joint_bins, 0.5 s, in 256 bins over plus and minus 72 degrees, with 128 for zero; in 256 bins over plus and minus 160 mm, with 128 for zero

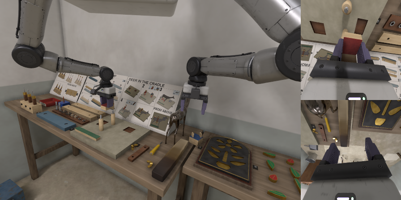R joints -46 31 -12 136 11 -83 41, 110 -265 240, 0 0 -100, -20 -98 -1, 72. L joints 14 36 -63 103 29 -77 31, 308 170 155, 0 -1 -100, 47 88 -1, 39. Torso joints 651. Base. Camera -512 -125 467, 95 6 -31, 8 -100 6

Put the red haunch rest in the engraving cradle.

128 128 128 128 128 128 128 195 126 126 128 106 129 145 119 0 128 128 128 128
